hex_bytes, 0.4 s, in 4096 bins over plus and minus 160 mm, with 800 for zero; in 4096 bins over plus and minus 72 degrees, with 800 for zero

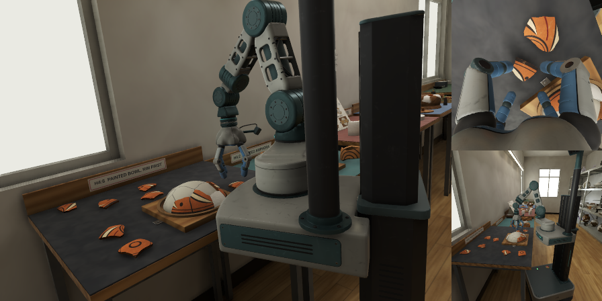R -4 311 1045, 0 100 -9, -72 -6 -69, 77, tips 0 -48 158, 48 0 157, 0 48 157, -48 0 157. Base. Camera 371, -2 22 98, 99 11 0

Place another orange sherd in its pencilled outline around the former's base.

80D7C182385D7FD688855800800800800800800800800800800800800800800800
